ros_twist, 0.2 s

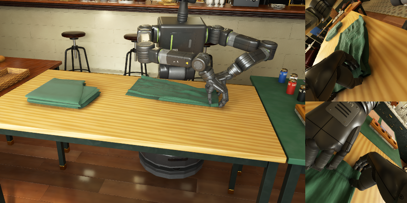R 593 90 797, -2 -6 -100, 26 96 -7, 29, tips 15 23 125, 21 67 125, 4 67 126, -12 66 122, -28 67 109. L 473 118 798, -2 -12 -99, 26 96 -12, 29, tips 15 -23 125, 21 -67 126, 4 -68 125, -12 -66 122, -28 -69 109. Base. Camera 1734 -326 1339, -90 9 -42, 8 100 2

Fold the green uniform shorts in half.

right_twist: {linear: {x: -0.005, y: -0.013, z: 0.000}, angular: {x: -0.05, y: 0.01, z: 0.00}}
right_gripper: {position: 0.020}
right_thumb: {thumb_x: 0.001, thumb_y: 0.012, thumb_z: 0.000}
right_index: {index_x: 0.000, index_y: -0.015, index_z: 0.000}
right_middle: {middle_x: 0.000, middle_y: -0.016, middle_z: 0.000}
right_ring: {ring_x: 0.000, ring_y: -0.019, ring_z: 0.000}
right_little: {little_x: 0.000, little_y: -0.016, little_z: 0.000}
left_twist: {linear: {x: -0.004, y: -0.013, z: 0.001}, angular: {x: -0.07, y: 0.02, z: 0.00}}
left_gripper: {position: 0.019}
left_thumb: {thumb_x: 0.000, thumb_y: -0.012, thumb_z: 0.001}
left_index: {index_x: 0.000, index_y: 0.017, index_z: 0.001}
left_middle: {middle_x: 0.000, middle_y: 0.015, middle_z: 0.000}
left_ring: {ring_x: 0.000, ring_y: 0.019, ring_z: 0.000}
left_little: {little_x: 0.002, little_y: 0.016, little_z: 0.000}
cmd_vel: {linear: {x: 0.000, y: 0.000}, angular: {z: 0.00}}
